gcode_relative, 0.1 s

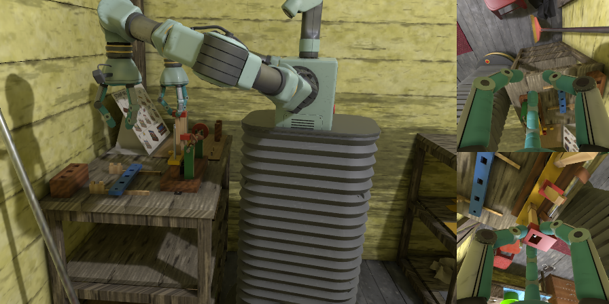R 444 101 1017, -5 0 -100, -98 -19 5, 25, tips 0 -17 144, 20 9 146, -21 9 146. L 428 479 1059, 0 0 -100, 87 50 0, 34, tips 0 25 146, 22 -13 146, -22 -13 147. Base. Camera -33 1277 1253, 23 -93 -29, -97 -25 3

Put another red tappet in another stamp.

T1 G91 G1 X0.3 Y-0.2 Z-8.4 A0.0 B0.0 C0.0 S10.1
T1 M100 (index) -0.6 1.3 -0.1
T1 M100 (middle) 0.0 0.9 0.2
T2 G91 G1 X0.0 Y0.0 Z0.0 A0.0 B0.0 C0.0 S34.0
